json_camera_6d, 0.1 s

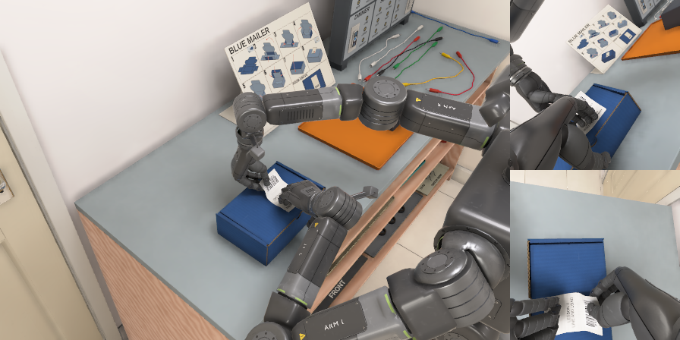R 23 35 1177, 59 51 63, -79 52 32, 0, tips 15 41 123, 21 54 126, 4 51 125, -13 48 122, -27 50 110. L 118 102 1146, -10 56 82, 42 77 -47, 60, tips 15 -10 124, 22 -84 126, 4 -84 125, -13 -85 122, -28 -87 109. Base. Camera 952, 0 -72 -69
{"right": {"position": [0.023, 0.035, 1.177], "rotation": [0.167, 0.686, -0.708, -0.789, 0.523, 0.321], "gripper": 0.000, "thumb": [0.015, 0.041, 0.123], "index": [0.021, 0.054, 0.126], "middle": [0.004, 0.051, 0.125], "ring": [-0.013, 0.048, 0.122], "little": [-0.027, 0.050, 0.110]}, "left": {"position": [0.118, 0.102, 1.146], "rotation": [0.900, -0.299, 0.318, 0.424, 0.773, -0.472], "gripper": 0.060, "thumb": [0.015, -0.010, 0.124], "index": [0.022, -0.084, 0.126], "middle": [0.004, -0.084, 0.125], "ring": [-0.013, -0.085, 0.122], "little": [-0.028, -0.087, 0.109]}, "base": [0.000, 0.000, 0.000]}

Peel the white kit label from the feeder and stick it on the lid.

{"right": {"position": [0.030, 0.033, 1.179], "rotation": [0.158, 0.689, -0.708, -0.857, 0.452, 0.249], "gripper": 0.000, "thumb": [0.015, 0.040, 0.123], "index": [0.022, 0.055, 0.126], "middle": [0.004, 0.052, 0.125], "ring": [-0.013, 0.049, 0.122], "little": [-0.027, 0.051, 0.110]}, "left": {"position": [0.119, 0.105, 1.150], "rotation": [0.900, -0.301, 0.316, 0.426, 0.761, -0.489], "gripper": 0.060, "thumb": [0.016, -0.010, 0.124], "index": [0.022, -0.084, 0.126], "middle": [0.005, -0.085, 0.126], "ring": [-0.013, -0.085, 0.122], "little": [-0.027, -0.086, 0.109]}, "base": [0.000, 0.000, 0.000]}
